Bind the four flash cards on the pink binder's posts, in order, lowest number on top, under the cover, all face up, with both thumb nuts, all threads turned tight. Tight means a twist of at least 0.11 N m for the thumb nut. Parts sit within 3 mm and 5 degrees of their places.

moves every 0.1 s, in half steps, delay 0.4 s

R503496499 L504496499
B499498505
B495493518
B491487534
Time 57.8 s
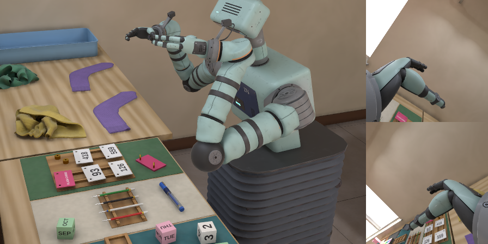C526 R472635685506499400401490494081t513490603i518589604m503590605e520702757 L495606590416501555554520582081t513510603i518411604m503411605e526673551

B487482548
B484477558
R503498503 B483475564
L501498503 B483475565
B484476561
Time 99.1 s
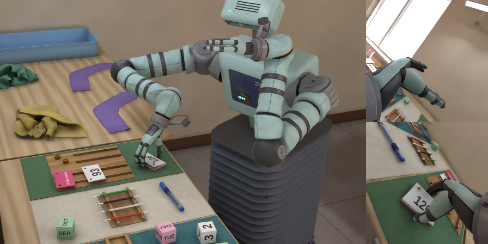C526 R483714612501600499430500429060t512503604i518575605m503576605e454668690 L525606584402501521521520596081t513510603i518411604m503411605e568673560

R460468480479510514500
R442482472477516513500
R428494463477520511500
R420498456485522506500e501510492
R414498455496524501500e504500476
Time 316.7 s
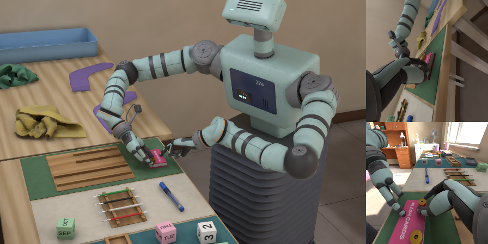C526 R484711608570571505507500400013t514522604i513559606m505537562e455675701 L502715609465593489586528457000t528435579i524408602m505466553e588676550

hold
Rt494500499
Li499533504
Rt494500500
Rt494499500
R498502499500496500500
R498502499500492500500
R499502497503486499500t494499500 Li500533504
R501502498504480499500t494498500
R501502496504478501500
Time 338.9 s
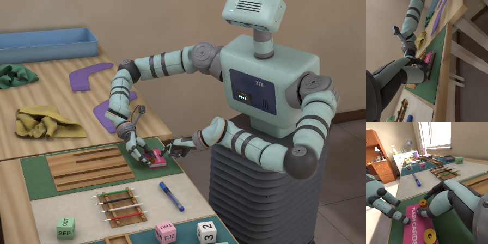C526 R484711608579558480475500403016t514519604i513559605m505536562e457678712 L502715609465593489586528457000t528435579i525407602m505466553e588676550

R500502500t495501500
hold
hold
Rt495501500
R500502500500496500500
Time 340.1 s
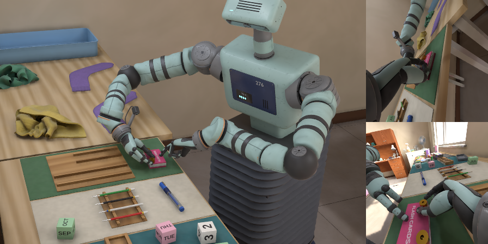C526 R484711608582557494493500400014t513521605i513559605m505536562e457681705 L502715609465593489586528457000t528435579i524407602m505466553e588676550

R499502496500472500500e513516454
R499502497500482500500t494498500
R500502500500492500500
Rt494498500
hold
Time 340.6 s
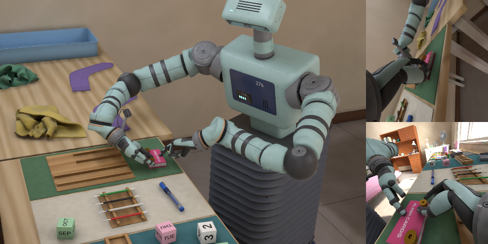C526 R484711607580557518522500403013t514522604i513559605m505536562e458683693 L502715609465593489586528457000t528435579i524407602m505466553e588677550

Rt494497500
Li499535503
hold
Rt494496500
Rt498504500i500496500e505512497
Rt499504500
R500504500i500495500
Rt499505500i500495500
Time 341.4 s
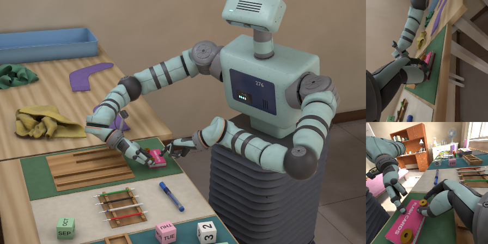C526 R484711607578558525530500405013t513522604i513559605m505536562e459684688 L502715609465593489586528457000t528435579i524407602m505466553e588677550

Rt498505500i500495500
Rt498503500i499500500
Rt499512496i502488496m500500499 Li500534504
Rt501525489i505476489m500500497
Rt502533482i507468482
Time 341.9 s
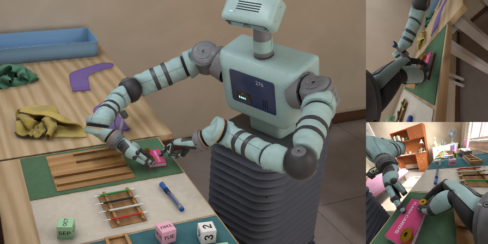C526 R484711607578558525530500405008t515524605i513554605m505536562e460686688 L502715609465593489586528457000t528435579i524408602m505466553e587677550

R500500500498500499500t502532483m500500497 Li499534504
R499500502498510499500t502532483m500500497e506518515
R499500504500530500500t502532484
R498500506500544500500m500500497
R498500506500548500500
R499502504499538497500
R499502502499518497500m500500498
R500502500500506500500
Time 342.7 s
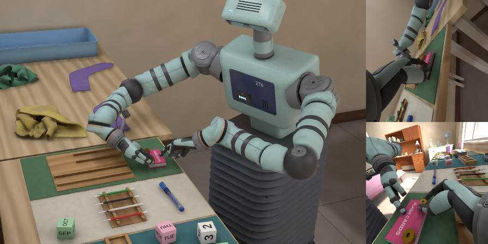C526 R484712608580558516520499402004t515527604i513552605m505537558e460688694 L502715609465593489586528457000t528435579i524407602m505466553e588676550

hold
Rm500501498
Rt502526488i505474487m500501499
Rt501511497i502489497
Rt500499500i500501500m500499501
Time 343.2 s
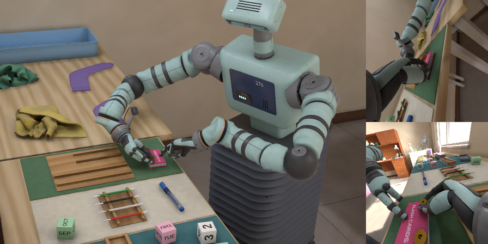C526 R484711608582558495495499400004t514527604i513552605m505537554e460689705 L502715609465593489586528457000t528435579i524407602m505466553e588676550

hold
Rt499498500i499501500
Rt499498500i500501500
Rt499496500i500503500
Rt499496500i500504500
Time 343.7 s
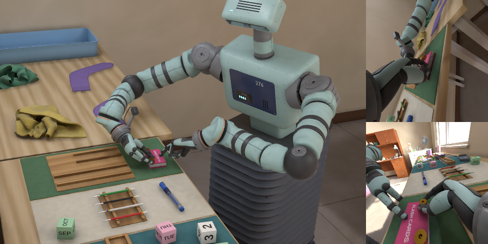C526 R484712608582558495494499400007t515526604i513554606m505537554e460689705 L502715609465593489586528457000t528435579i524407602m505466553e588676550

Rt499496500i500502500
Rt498496500i500499500
hold
Rt498497500 Li500535503
hold
Rt498498500
Rt497499500
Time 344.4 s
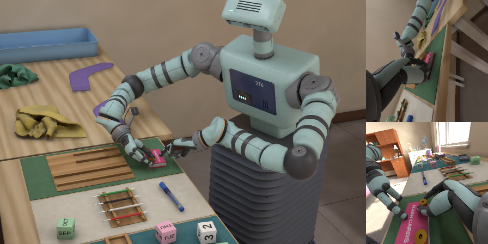C526 R484712608582558495494499400012t515522604i513557605m505536554e460689705 L502715609465593489586528457000t528435579i524407602m505466553e588676550

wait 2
R499500497500494500500t497502501i500495500m500500509
R499500497503490499500t498503501
R499500497i500494500
Rt498505500i500499500m500501502 Li500534504
Rt498506499
Rt498506499
Rt498506498i501490497
